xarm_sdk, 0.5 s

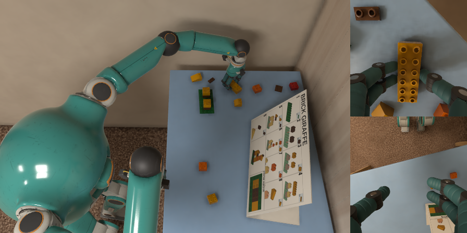R 365 -75 354, 0 0 -100, 0 100 0, 55, tips 0 -37 145, 12 35 146, -12 35 146. L 530 610 20, -1 0 -100, 66 75 0, 30, tips 0 24 146, 12 -23 146, -12 -23 147. Base. Camera 499 -334 1253, -13 50 -86, 97 22 -2
right.set_servo_cartesian([364.9, -75.0, 354.4, 179.8, 0.1, 179.9])
right.set_gripper_position(373)
right.move_thumb(0.0, -37.2, 145.0)
right.move_index(11.5, 35.3, 146.1)
right.move_middle(-11.5, 35.3, 146.1)
left.set_servo_cartesian([529.9, 609.5, 20.0, -179.7, -0.6, 138.9])
left.set_gripper_position(200)
left.move_thumb(0.0, 23.7, 145.7)
left.move_index(11.5, -23.0, 146.5)
left.move_middle(-11.5, -23.1, 146.9)
base.move(0.0, 0.0, 0.0)

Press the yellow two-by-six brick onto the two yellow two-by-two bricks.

right.set_servo_cartesian([364.9, -75.0, 354.3, 179.8, 0.1, 179.9])
right.set_gripper_position(376)
right.move_thumb(0.0, -37.7, 145.2)
right.move_index(11.5, 35.7, 146.2)
right.move_middle(-11.5, 35.7, 146.2)
left.set_servo_cartesian([530.0, 609.6, 19.9, -179.7, -0.6, 138.9])
left.set_gripper_position(69)
left.move_thumb(0.0, -9.0, 130.0)
left.move_index(11.5, 0.8, 137.4)
left.move_middle(-11.5, 3.0, 137.1)
base.move(0.0, -0.1, 0.0)
